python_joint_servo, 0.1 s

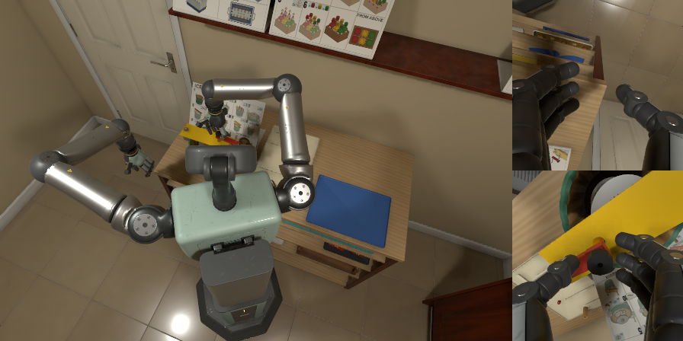R joints 121 12 -116 92 -69 28 143, 548 -40 291, 2 1 -100, 90 44 2, 40, tips 0 -29 145, 23 27 147, 0 28 147, -23 28 147. L joints 117 53 -130 106 -68 10 25, 507 340 171, 1 0 -100, 41 91 0, 40, tips 0 30 145, 23 -28 147, 0 -28 146, -23 -28 147. Torso joints 840. Base. Camera -310 22 1327, 51 -15 -85, -24 -97 3
right.servo_j([2.119, 0.206, -2.030, 1.612, -1.200, 0.495, 2.502])
right.gripper.move(0.040)
right.move_thumb(0.000, -0.029, 0.145)
right.move_index(0.023, 0.027, 0.147)
right.move_middle(0.000, 0.028, 0.147)
right.move_ring(-0.023, 0.028, 0.147)
left.servo_j([2.039, 0.919, -2.273, 1.853, -1.182, 0.174, 0.444])
left.gripper.move(0.040)
left.move_thumb(0.000, 0.030, 0.145)
left.move_index(0.023, -0.028, 0.147)
left.move_middle(0.000, -0.028, 0.146)
left.move_ring(-0.023, -0.028, 0.147)
torso.move(0.840)
base.move(0.000, 0.000, 0.000)

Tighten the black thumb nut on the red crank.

right.servo_j([2.150, 0.206, -2.014, 1.598, -1.229, 0.529, 2.485])
left.move_middle(0.000, -0.028, 0.147)
left.move_ring(-0.023, -0.029, 0.147)
